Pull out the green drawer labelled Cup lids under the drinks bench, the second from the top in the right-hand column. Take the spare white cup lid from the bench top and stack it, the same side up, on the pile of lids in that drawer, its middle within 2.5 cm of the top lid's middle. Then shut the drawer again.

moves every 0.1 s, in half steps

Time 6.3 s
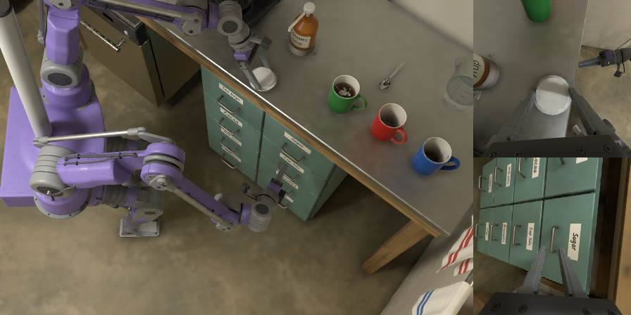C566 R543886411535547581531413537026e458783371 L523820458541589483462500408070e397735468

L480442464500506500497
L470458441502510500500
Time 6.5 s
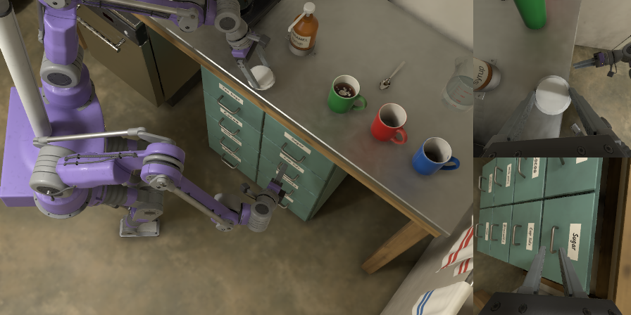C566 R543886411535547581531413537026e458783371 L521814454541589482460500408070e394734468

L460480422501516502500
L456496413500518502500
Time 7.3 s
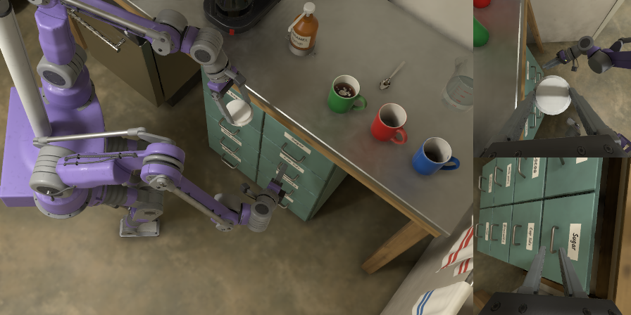C566 R543886411535547581531413537026e458783371 L505812423534591475440501420070e386733468

L498500493498502500500
hold
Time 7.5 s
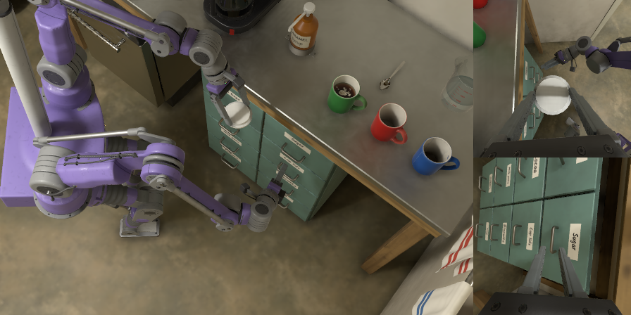C566 R543886411535547581531413537026e458783371 L504812422534591475440500420070e386733468

L500500502
hold
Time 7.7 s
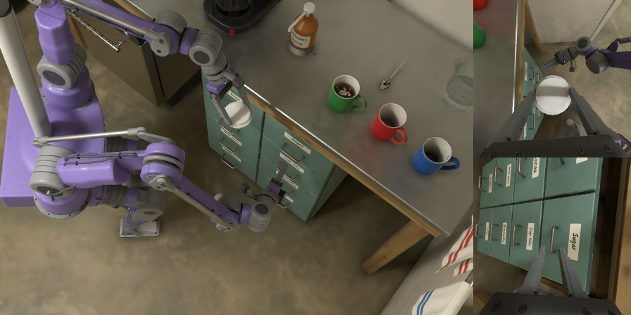C566 R543886411535547581531413537026e458783371 L504812422534591474440500420070e386733468

R500508500e500508500 L500506500e502506500
R498518500e500518500 L500518500e502516499
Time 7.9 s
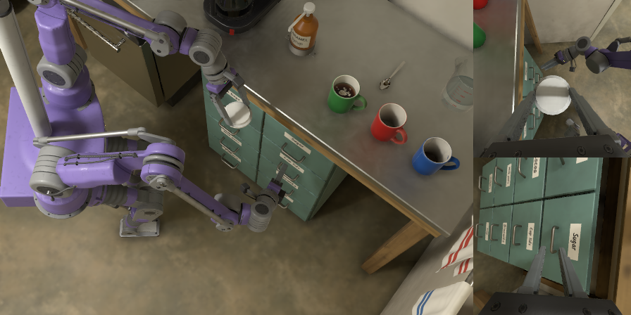C566 R543887411535547581531413537026e458784371 L504812422534591474440500420070e386733468

R498530500e498530500 L500530500e502528499
R500538500e498540500 L500538500e502536499
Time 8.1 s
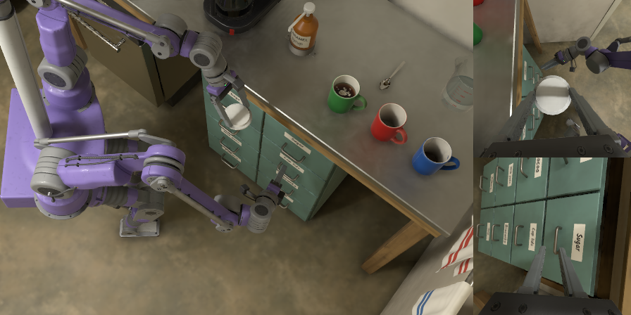C566 R542889411535547581531413537026e458787370 L504815422534591474440500420070e386736468

R500548500e500548500 L500548500e504542499
R500554500e502552500 L500554500e506544500
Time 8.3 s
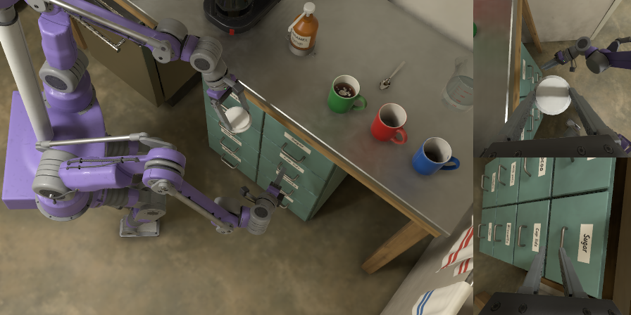C566 R542895411535547581531413537026e458792371 L504821422534591474440500420070e386741468

R502552500e502550500 L502552500e506544500
R502546500e502544500 L502546500e506542501
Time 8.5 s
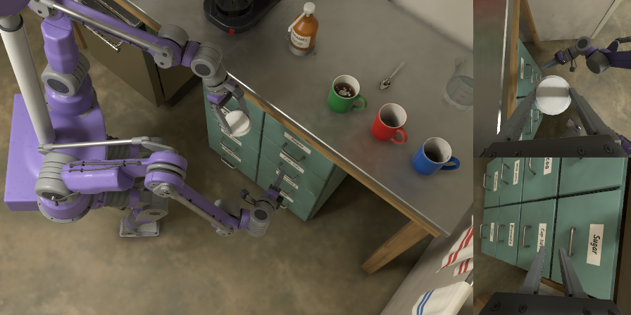C566 R543901411535547581531413537026e459798371 L505827422534591474440500420070e387746468

R500542500e502540500 L500542500e504542501
R500542500e500540500 L500542500500500502500e503544503
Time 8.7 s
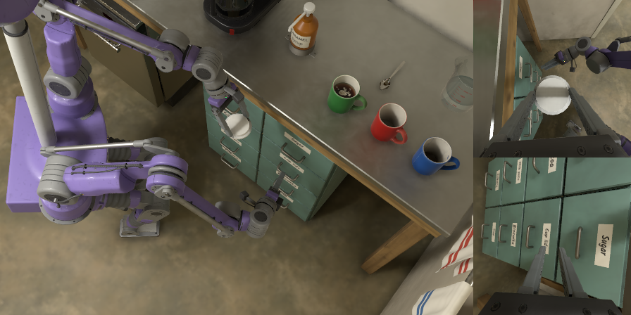C566 R543906411535547581531413537026e459802371 L505832422534591474440500420070e387750468

R500542500e502540500 L500542500e503544503
R500542500e502540500 L502542500e503544503
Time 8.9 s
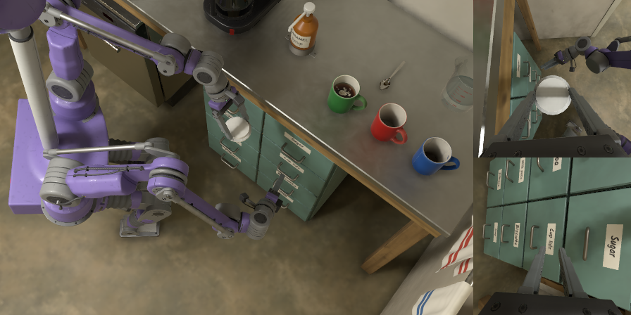C566 R543910411535547581531413537026e459807371 L505835422533591474440499420070e387755469

R500540500e502540500 L500540500e501546504
R502542500e502540500 L500542500e501548504
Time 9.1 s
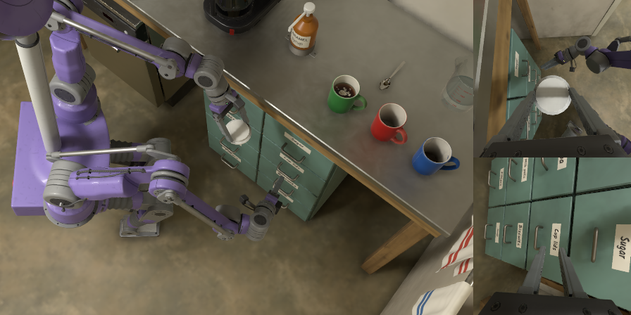C566 R543916411535547581531413537026e459811371 L505841422533591474440499420070e388760469

R502542500e504540501 L500542500e501546504
R500540500e504538501 L500540498e501544504
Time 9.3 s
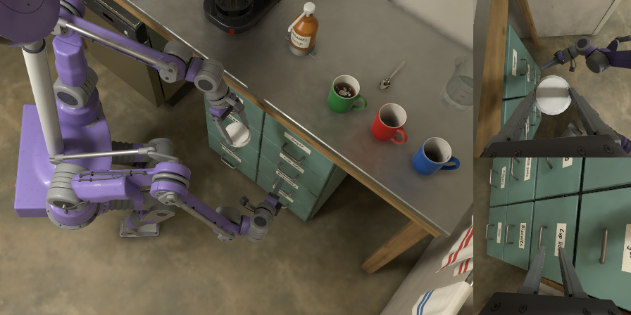C566 R543919411535547581531413537026e459816371 L505845422533591474440499420070e388765470

R500540500e504536501 L500540498e500544506
R500536500e504534501 L500538500e499540506
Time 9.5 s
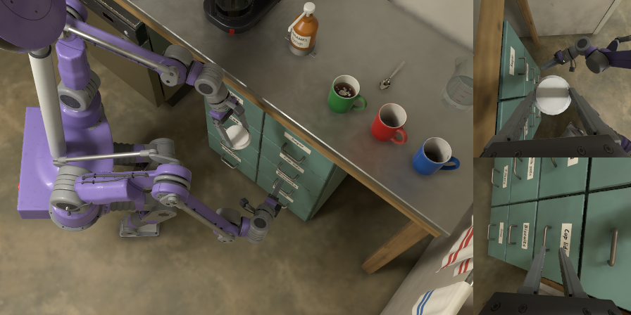C566 R543925411535547581531413537026e460820371 L505850422533591474440499420070e388770470

R500532500e502530500 L500532500e499538506
R500524500e500524502 L498524500e496538507
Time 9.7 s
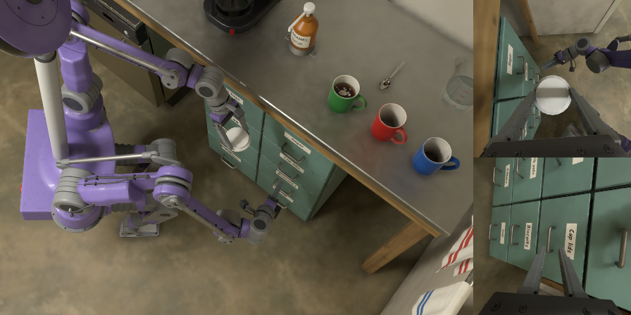C566 R543928411535547581531413537026e460823371 L505854422533591474440499420070e388774471

R500512500 L498514500e497524505
L498504501500500498500
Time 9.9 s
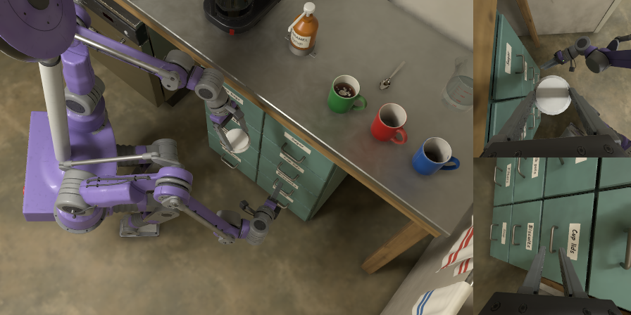C566 R543930411535547581531413537026e460825372 L505856422533591474440499420070e387777471

R498500500
L500502500
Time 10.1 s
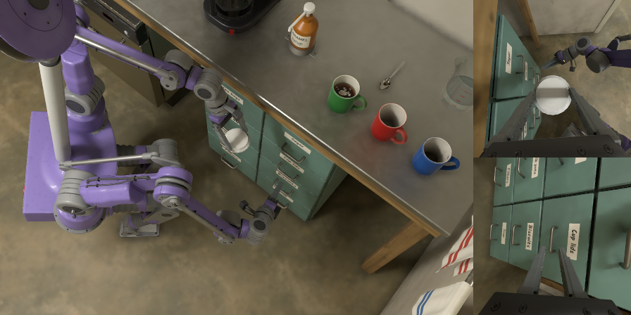C566 R543929411535547581531413537026e460824372 L504855422534590474440500420070e387777471

hold
hold
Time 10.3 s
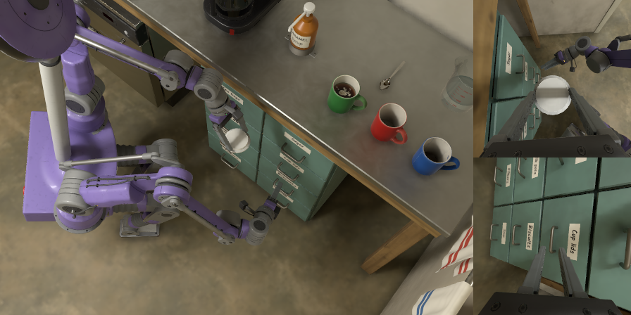C566 R543930411535547581531413537026e460825372 L504855422534590474440500420070e387777471

R508512517
R514524534
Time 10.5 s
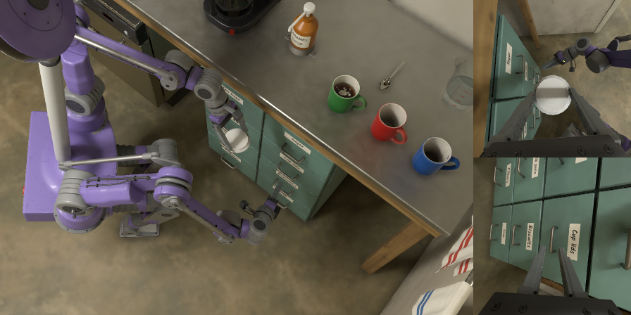C566 R543931412535547581531413537026e460825372 L504855422534590474440500420070e387777471

R521532549
R522534551
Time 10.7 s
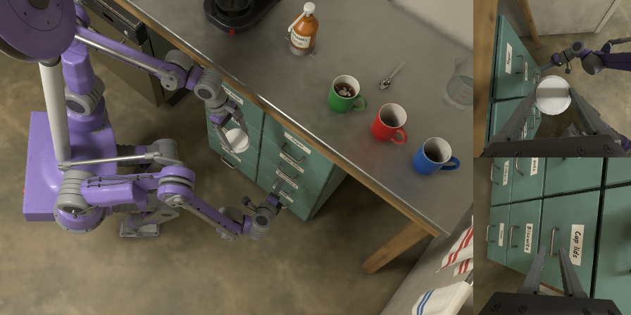C566 R545934417535547581531413537026e462829374 L504856422534591474440500420070e387777471

R519530546
R515524537
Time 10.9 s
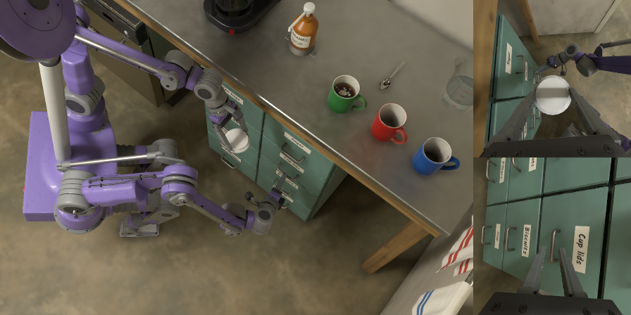C566 R547937421535547581531413537026e464832377 L504856422534591474440500420070e387777471

R515520531
R512516526
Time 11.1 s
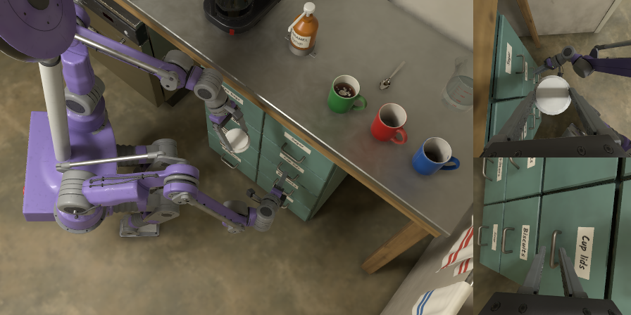C566 R549939425535547581531413537026e465835378 L504856422534591474440500420070e387777471

R506508516
hold
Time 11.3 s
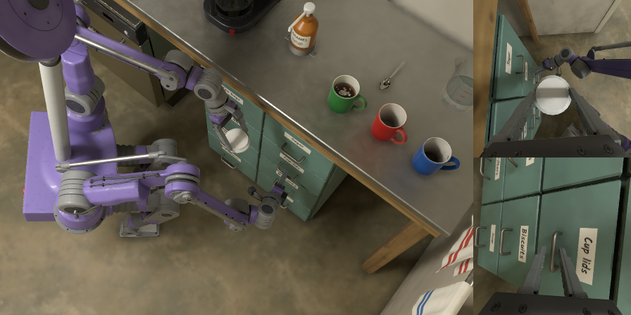C566 R550941428535547581531413537026e465836379 L504856422534591474440500420070e387777471

R500502500
R500502500500500500474
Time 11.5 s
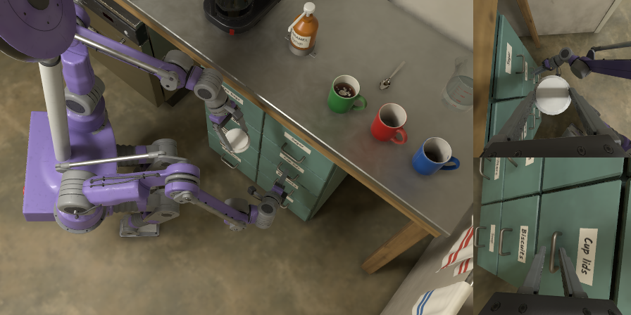C566 R550941428535547581531413537026e465836379 L504856422534590474440500420070e387777471

R500500500
hold
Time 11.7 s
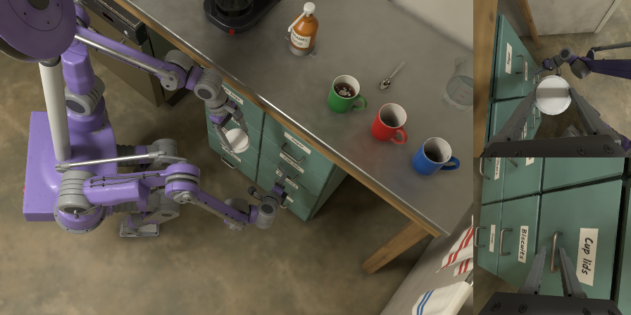C566 R550941428535547581531413537018e465836379 L504856422534591474440500420070e387777471

hold
hold
